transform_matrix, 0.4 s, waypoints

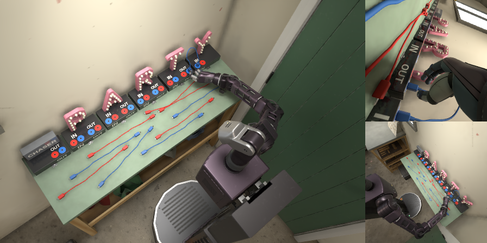R 561 -331 924, 93 -9 -36, 17 97 19, 22, tips 11 24 104, 20 58 105, 5 57 105, -8 34 50, -18 33 45. Base. Camera -17 398 2285, 26 -34 -90, -62 -78 11
matrix: -0.330 0.168 0.929 0.561 0.238 0.967 -0.091 -0.331 -0.914 0.191 -0.359 0.924; gripper: 0.022; thumb: 0.011 0.024 0.104; index: 0.020 0.058 0.105; middle: 0.005 0.057 0.105; ring: -0.008 0.034 0.050; little: -0.018 0.033 0.045
base: 0.000 0.000 0.000

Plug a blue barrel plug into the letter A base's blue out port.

matrix: -0.322 0.167 0.932 0.458 0.236 0.967 -0.091 -0.332 -0.917 0.191 -0.351 0.956; gripper: 0.021; thumb: 0.012 0.023 0.104; index: 0.020 0.056 0.105; ring: -0.008 0.034 0.054; little: -0.017 0.033 0.048
